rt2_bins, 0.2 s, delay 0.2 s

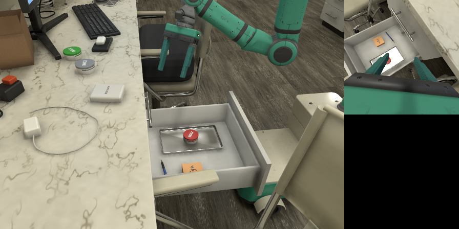R 452 -11 310, 32 37 -87, 77 -64 1, 90. Camera 573 919 837, -10 -78 -62, -99 13 0

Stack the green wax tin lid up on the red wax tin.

0 154 123 157 132 123 108 75
